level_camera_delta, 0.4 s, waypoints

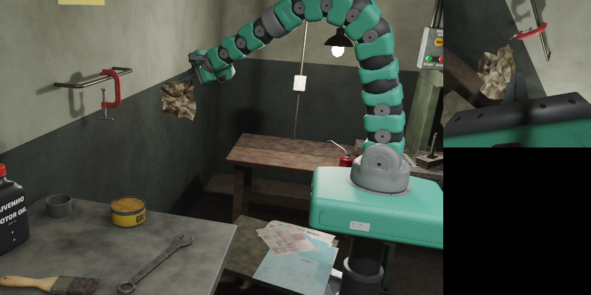R -123 252 1423, -72 52 47, -39 -85 34, 1. Camera 1526, 2 33 94, 100 -5 0

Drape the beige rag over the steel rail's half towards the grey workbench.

R428423482516485516499
